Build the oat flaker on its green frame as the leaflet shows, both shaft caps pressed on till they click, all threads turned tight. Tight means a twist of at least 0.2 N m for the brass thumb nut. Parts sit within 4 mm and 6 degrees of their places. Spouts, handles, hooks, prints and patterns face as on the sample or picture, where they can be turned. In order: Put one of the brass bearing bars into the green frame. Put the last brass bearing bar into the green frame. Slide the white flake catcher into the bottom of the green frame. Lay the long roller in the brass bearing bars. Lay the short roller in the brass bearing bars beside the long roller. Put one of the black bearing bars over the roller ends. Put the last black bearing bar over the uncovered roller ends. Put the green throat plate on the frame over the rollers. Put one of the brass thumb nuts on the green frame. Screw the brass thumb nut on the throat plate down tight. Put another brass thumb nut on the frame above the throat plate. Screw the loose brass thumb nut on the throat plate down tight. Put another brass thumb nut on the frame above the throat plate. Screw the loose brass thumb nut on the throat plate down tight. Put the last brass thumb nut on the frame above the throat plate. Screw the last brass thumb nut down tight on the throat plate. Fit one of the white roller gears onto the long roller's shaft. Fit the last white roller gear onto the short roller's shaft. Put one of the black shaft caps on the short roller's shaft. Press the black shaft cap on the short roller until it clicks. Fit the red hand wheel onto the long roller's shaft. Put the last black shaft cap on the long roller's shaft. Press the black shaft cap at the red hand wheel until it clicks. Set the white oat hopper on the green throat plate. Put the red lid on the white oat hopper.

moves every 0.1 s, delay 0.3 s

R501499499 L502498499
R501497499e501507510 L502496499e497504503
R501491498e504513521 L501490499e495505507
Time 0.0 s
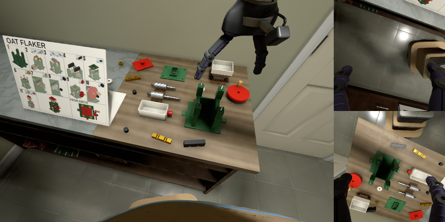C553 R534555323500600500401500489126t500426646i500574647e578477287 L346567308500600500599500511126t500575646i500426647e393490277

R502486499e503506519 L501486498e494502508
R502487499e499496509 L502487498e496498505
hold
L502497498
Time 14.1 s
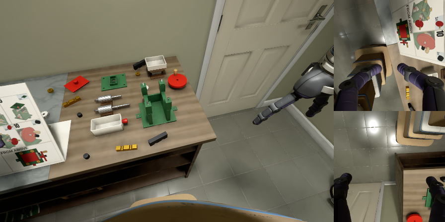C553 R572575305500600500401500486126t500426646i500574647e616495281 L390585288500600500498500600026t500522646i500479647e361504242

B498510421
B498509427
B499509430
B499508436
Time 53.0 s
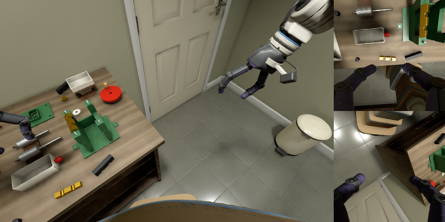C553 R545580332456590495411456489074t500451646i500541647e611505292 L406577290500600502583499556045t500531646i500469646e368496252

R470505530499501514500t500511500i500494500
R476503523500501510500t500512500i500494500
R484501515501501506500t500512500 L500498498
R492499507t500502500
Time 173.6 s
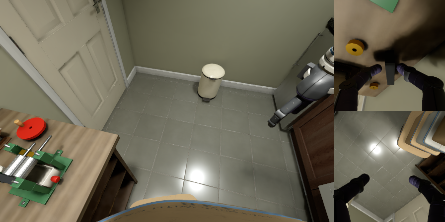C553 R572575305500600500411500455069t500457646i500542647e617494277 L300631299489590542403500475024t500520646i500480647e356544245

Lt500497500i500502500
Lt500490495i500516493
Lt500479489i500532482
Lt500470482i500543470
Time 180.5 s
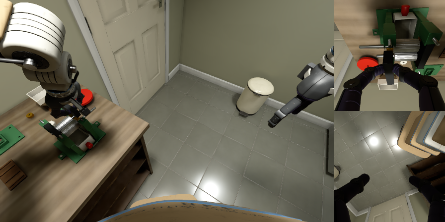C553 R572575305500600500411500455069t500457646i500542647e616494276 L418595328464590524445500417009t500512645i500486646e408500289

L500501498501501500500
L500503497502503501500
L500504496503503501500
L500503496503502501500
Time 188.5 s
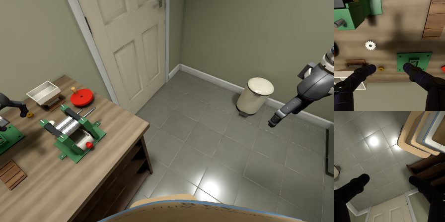C553 R572575305500600500411500455069t500457646i500542647e617494276 L366604321475595519444501417047t500532646i500469647e365515264

L456522495e500520504
L465517496499500499500e502516507
L475512497e502512507
L487506499
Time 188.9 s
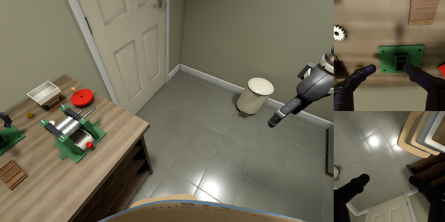C553 R572575305500600500411500455069t500457646i500542647e617494276 L344616319478597515445500417047t500532646i500469647e361526260

L496501499
hold
hold
hold
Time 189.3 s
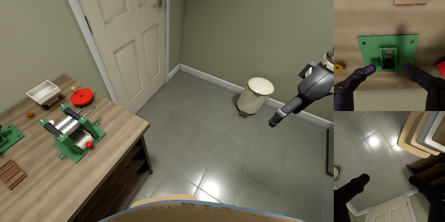C553 R572574305500600500411500455069t500457646i500542647e617494276 L333621318480597513445500417047t500532646i500469647e362530261

hold
hold
L503498499
L504498499
hold
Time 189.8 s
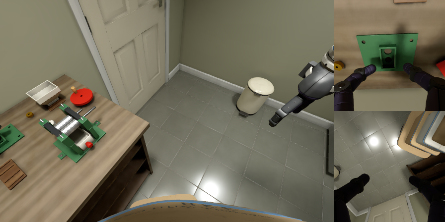C553 R572574305500600500411500455069t500457646i500542647e617493276 L332621318479597514445500417047t500532646i500469647e361530261

hold
L500500500
L498509501
L497518503
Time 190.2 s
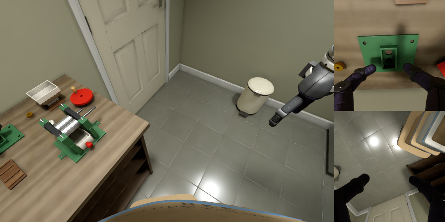C553 R572574305500600500411500455069t500457646i500542647e617493276 L333621318479597514445500417047t500532646i500469647e361530261

L496522504
L496521503
L497516502
L499512501
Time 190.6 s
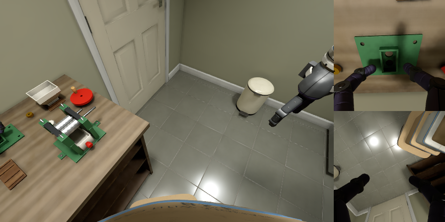C553 R572574305500600500411500455069t500457646i500542647e617493276 L332627320479597513445500417047t500532646i500469647e363534265

L500506500
hold
hold
hold
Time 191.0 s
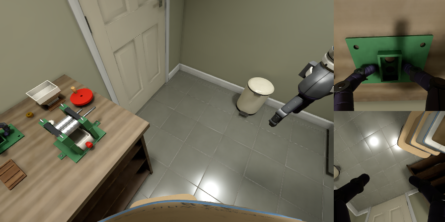C553 R572574305500600500411500455069t500457646i500542647e616493276 L330633321479597514445500417046t500532646i500469646e365538267

Lt500494500i500504501
hold
Li500505500
Lt500494500i500505500
Lt500499500i500506500
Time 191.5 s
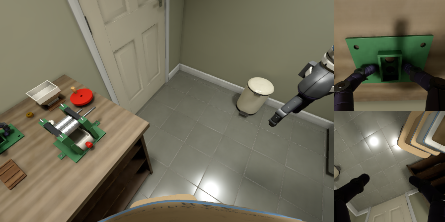C553 R572574305500600500411500455069t500457646i500542647e616493276 L330633321479597514445500417045t500531646i500470647e365538268

Li500505500
Li500505500
Li500505500
Li500505500
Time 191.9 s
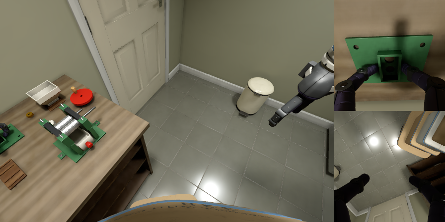C553 R572574305500600500411500455069t500457646i500542647e616493276 L330633321479597514445500417037t500528647i500474647e365538268

Li500505500
Lt500492498i500509498
Lt500479493i500526489
Lt500469487i500540478
Lt500467485i500543475
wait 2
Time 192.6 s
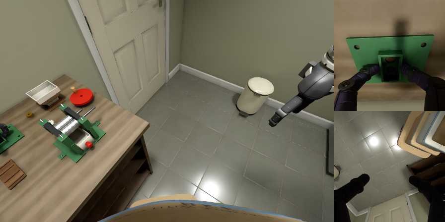C553 R572574305500600500411500455069t500457646i500542647e616493276 L330633321479597514445500417031t500526646i500479646e365538267

L501491498500501500500
L503480498500503500500
L512467500499508499500
L523459499498513499500t500471488i500540478
L534454500498519498500i500541477
L539452500497524498500t500469486i500543475
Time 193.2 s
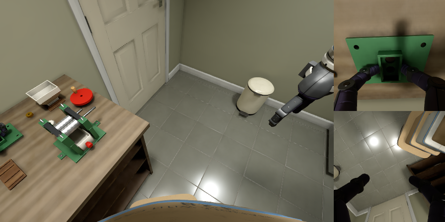C553 R572574305500600500411500455069t500457646i500542647e617493276 L331630321480597514443500418030t500526645i500479646e364536266

L541454500497528498500e499473492
L541454500498531498500
L542455500498532498500
L543456500499533498500
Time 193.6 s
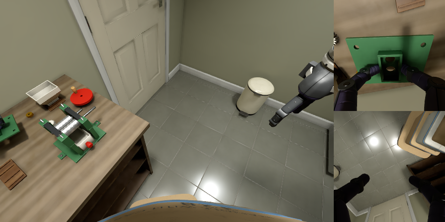C553 R572574305500600500411500455069t500457646i500542647e617493276 L343613321485598516425499434031t500526645i500479646e361526260

L548461501500535498500
L552469501500535499500
L556478501501533499500
L559486501502531499500e507490509
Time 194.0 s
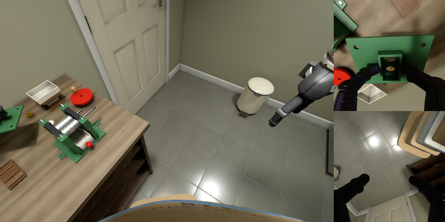C553 R572574305500600500411500455069t500457646i500542647e617493276 L360595321495598518403500474030t500526645i500479646e361517256

L559495501503529498500e508493511
L558501501503527499500e509496515
L554505500502522499500e510499518
L548505500502517499500e511498518
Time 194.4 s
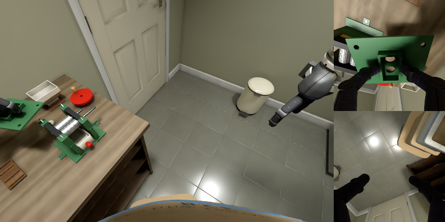C553 R572574305500600500411500455069t500457646i500542647e616493276 L382587322505598520402500521030t500526645i500479646e363512257

L533508500502510499500e508501514
L518510499501506499500e504504509
L507507498
hold
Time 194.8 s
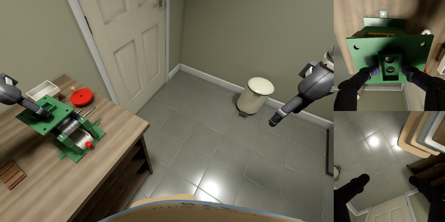C553 R572574305500600500411500455069t500457646i500542647e616493276 L406589322512597520415500553030t500526645i500479646e367511265

hold
L500498499
hold
L500502499
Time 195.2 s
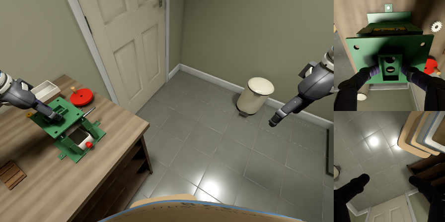C553 R572574305500600500411500455069t500457646i500542647e616494276 L409592322514597520417500556030t500526645i500479646e368512266

L500506498
L500505498
L501502499
L501501499500500500500
L500501499
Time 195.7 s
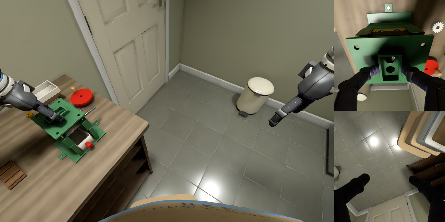C553 R572574305500600500411500455069t500457646i500542647e616494276 L409594322514597520417500556030t500526645i500479646e367513266

L500502499
L500502498
hold
hold
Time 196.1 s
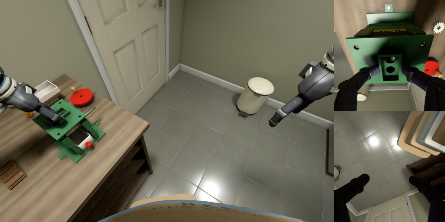C553 R572574305500600500411500455069t500457646i500542647e616494276 L409595322514597520417500556030t500526645i500479646e367514267

hold
hold
L500498499
hold
hold
L500498499
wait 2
L500502498
L500506498
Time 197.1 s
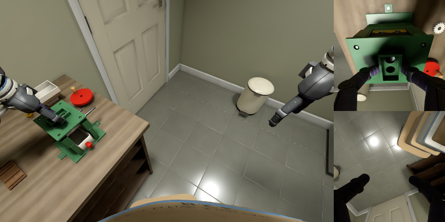C553 R572574305500600500411500455069t500457646i500542647e616494276 L409596322514597520417500556030t500526645i500479646e367514267

L500507499
L500504499
hold
hold
L500499499t500476491i500535483
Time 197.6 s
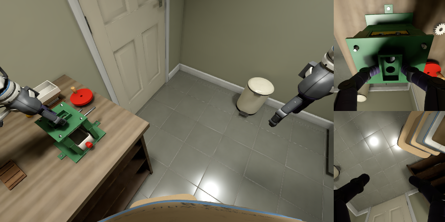C553 R572574305500600500411500455069t500457646i500542647e616494276 L409599322514597520417500556030t500526645i500479646e367516267

Lt500492498i500513496
Lt500501500i500499500
Lt500503500i500497500
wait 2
Lt500501500i500499500
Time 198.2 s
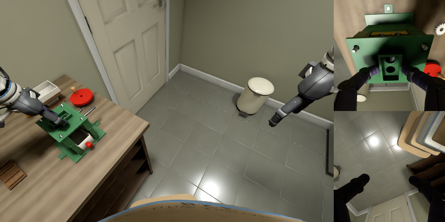C553 R572574305500600500411500455069t500457646i500542647e616494276 L409599322514597520417500556034t500528646i500477646e367516267

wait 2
L500494498
L500489498t500501500
L500487498
L500489498t500498500i500497500
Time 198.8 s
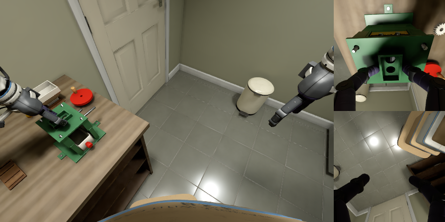C553 R572574305500600500411500455069t500457646i500542647e616494276 L408599322514597520417500556037t500530645i500476646e367516267

L500493498t500499501i500496501
hold
hold
hold
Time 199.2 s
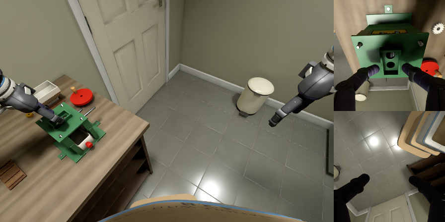C553 R572574305500600500411500455069t500457646i500542647e616494276 L408595322514597520417500555038t500529645i500474646e367514266

L492494502500498500500t500499500i500501500
L483490505501495500500t500492498i500512497
L470487510502491501500t500497500i500503500
L460489513502487502500t500489497i500516496e497496493
L452497516503482502500t500501501i500497501e496500493
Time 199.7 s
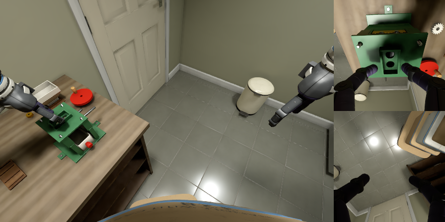C553 R572574305500600500411500455069t500457646i500542647e616494276 L407594322514597520416500555040t500529646i500472647e367514266

L449508517505478502500
L451520516506476501500
L454529514507475501500
L455534514508474501500t500501500
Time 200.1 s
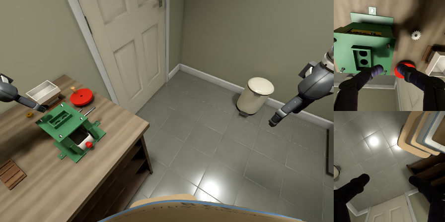C553 R572574305500600500411500455069t500457646i500542647e616494276 L392591328508596525408498539021t500521645i500483645e365513262

L456536514509475501500
L456536514509476500500
L457535514509478499500
L461532513508482499500
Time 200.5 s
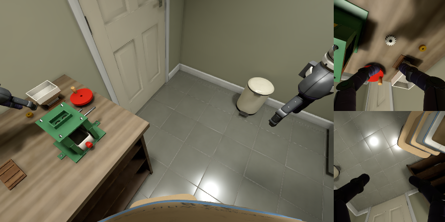C553 R572574305500600500411500455069t500457646i500542647e616493276 L372602335497594534400495504033t500525646i500476646e362521261

L466528511507486500500
L475521508505490500500
L483514505504494500500
L493506503
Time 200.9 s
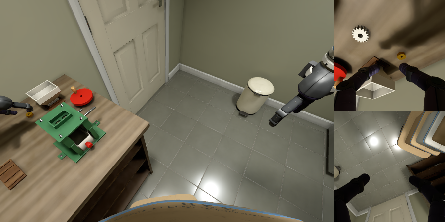C553 R572574305500600500411500455069t500457646i500542647e617493276 L354616342487590542404498474033t500525646i500476646e362530263

hold
hold
hold
hold
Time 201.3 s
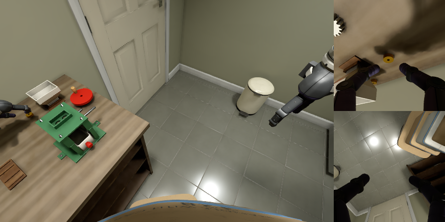C553 R572574305500600500411500455069t500457646i500542647e617493276 L345623345483588545407500464033t500525646i500476646e364535265

L500507504e507504511
L499515508e512508518
L498519511e515515520
L498518511
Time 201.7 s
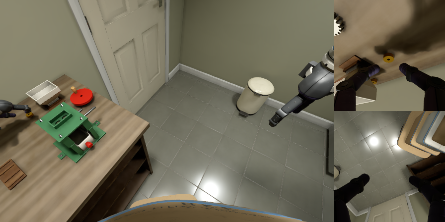C553 R572574305500600500411500455069t500457646i500542647e616493276 L346623345483588545407500464033t500525646i500476646e364535265

L498516508
L498511506
L499505502
hold
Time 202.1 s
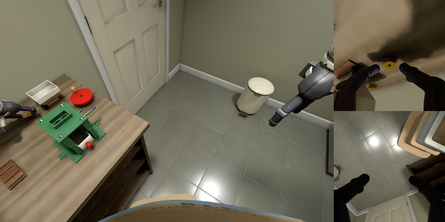C553 R572574305500600500411500455069t500457646i500542647e617493276 L344632350483588545407500464033t500525646i500476646e370542273

L501500499
hold
hold
Lt500496500i500504500
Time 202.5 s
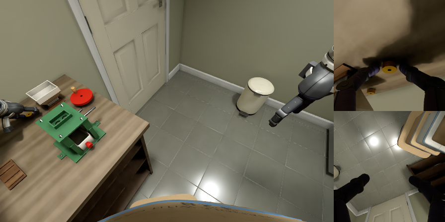C553 R572574305500600500411500455069t500457646i500542647e616494276 L344634352483588545407500464033t500525646i500476646e371544274

hold
Lt500495500i500504500
Lt500495500i500504500
Lt500495500i500504500
Lt500495500i500504500
Lt500495500i500504500
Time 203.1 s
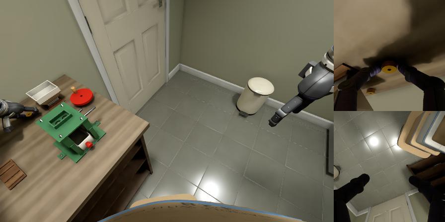C553 R572574305500600500411500455069t500457646i500542647e616494276 L343634352483588545407500464027t500523646i500479646e372544274

Lt500499500i500501500
Lt500493497i500509497
Lt500487495i500517493
L502498498t500483493i500522490
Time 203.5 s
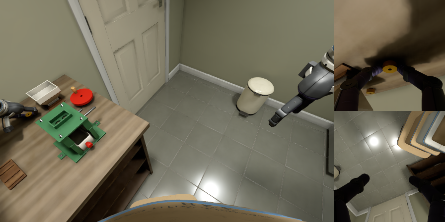C553 R572574305500600500411500455069t500457646i500542647e616493276 L343634352482588545407500464022t500520647i500482647e372544275

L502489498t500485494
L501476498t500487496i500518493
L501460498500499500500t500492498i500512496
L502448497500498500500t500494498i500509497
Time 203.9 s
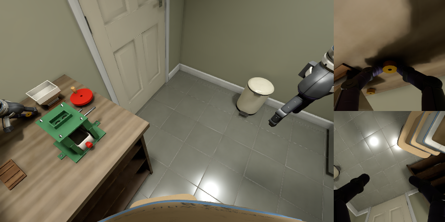C553 R572574305500600500411500455069t500457646i500542647e616493276 L344634352483588545407500464019t500519646i500483646e372544274

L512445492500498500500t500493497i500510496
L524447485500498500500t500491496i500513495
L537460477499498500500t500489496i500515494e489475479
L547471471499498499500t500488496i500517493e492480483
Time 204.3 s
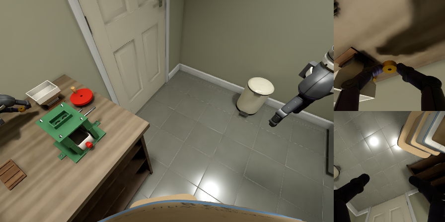C553 R572574305500600500411500455069t500457646i500542647e617493276 L344621351482588545407500463019t500519646i500483646e368535270

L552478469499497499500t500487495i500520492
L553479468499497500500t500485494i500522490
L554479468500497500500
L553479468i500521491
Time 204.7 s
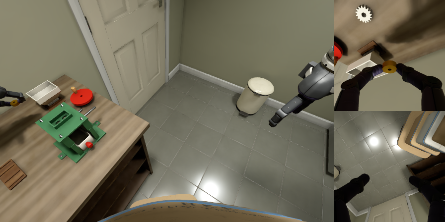C553 R572574305500600500411500455069t500457646i500542647e617494276 L358604343481588544408500460019t500518646i500483646e362524261

L549481471499499500500e511479513
L545484473499499500500e517470517
L531494480e516475515
L518503487499499499500e511489511
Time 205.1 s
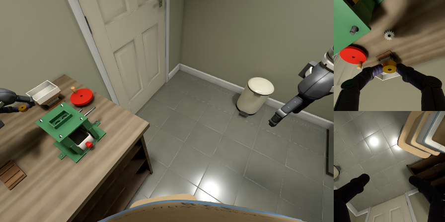C553 R572574305500600500411500455069t500457646i500542647e616493276 L381594328479587544410500457018t500518646i500483646e363517261

L508504493499499499500t500488496i500518493
Lt500492497i500511496
Lt500494498i500509497
hold
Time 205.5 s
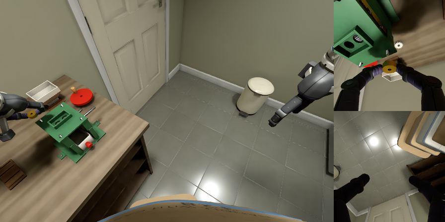C553 R572574305500600500411500455069t500457646i500542647e616494276 L392593322479587544410500456018t500518646i500483646e367511265

L501499499499500500500
L501503500498500499500
L500507501498500499500
L500507501
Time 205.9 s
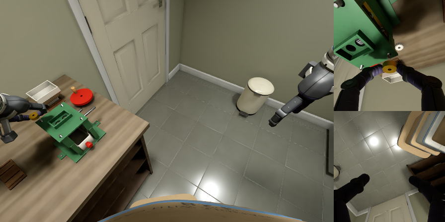C553 R572574305500600500411500455069t500457646i500542647e616493276 L392593321479588543411500455019t500519646i500483646e367510265

L500505500
L500503499
L500503498
L500503498
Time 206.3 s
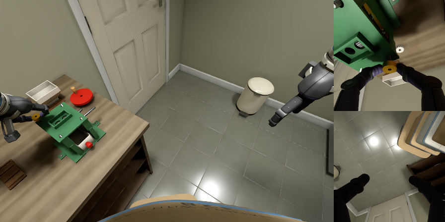C553 R572574305500600500411500455069t500457646i500542647e616494276 L393596322480589541411500455019t500519646i500483646e368512266

L500503499
hold
L501500498
Lt500492498i500512496
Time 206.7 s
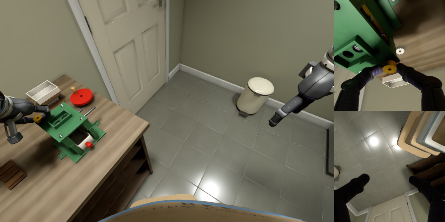C553 R572574305500600500411500455069t500457646i500542647e616494276 L392598322479589541411500455019t500519646i500483646e367513266

Lt500490497i500514495
L500500499499500499500t500492497i500512496
L500500499498499499500t500497499i500504499
L500499499496496498500t500501500i500499500
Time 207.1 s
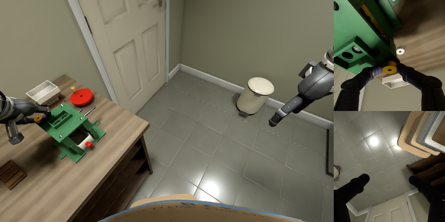C553 R572574305500600500411500455069t500457646i500542647e616494276 L393598322479589541411500455019t500519646i500483646e367513267

L500499500491493495500t500504500i500497500
L499499501485490491500t500504500i500496500
L499498501482489489500
L499497501482489487500
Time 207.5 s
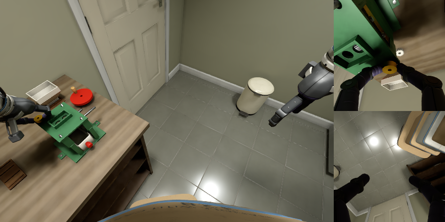C553 R572574305500600500411500455069t500457646i500542647e616494276 L392598322480591537412500452022t500520646i500482646e368513267

L499497501484489487500i500498500
L499498500487487488500
L500498499493475492500e509499510
L500498499497461497500e507496506
